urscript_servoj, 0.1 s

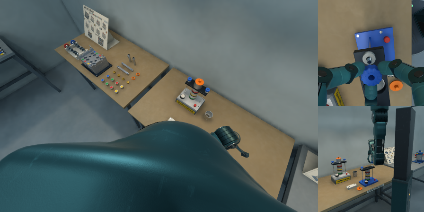R joints 48 -1 127 -9 -87 -168, 290 -258 232, 0 0 -100, -46 89 0, 22, tips 0 -18 152, 17 10 152, -18 10 152. Torso joints 844. Base. Camera 90 18 919, 43 13 -89, 29 -96 0
servoj([0.8330, -0.0089, 2.2081, -0.1657, -1.5198, -2.9359])
rq_move(217)
set_thumb([0.000, -0.018, 0.152])
set_index([0.017, 0.010, 0.152])
set_middle([-0.018, 0.010, 0.152])
set_torso([0.844])
set_base([0.000, 0.000, 0.0000])

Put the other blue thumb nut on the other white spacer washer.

servoj([0.8359, -0.0088, 2.1947, -0.1650, -1.5053, -2.9367])
rq_move(242)
set_thumb([0.000, 0.000, 0.142])
set_index([-0.007, -0.004, 0.138])
set_middle([0.005, -0.003, 0.138])
set_base([0.000, 0.000, -0.0002])
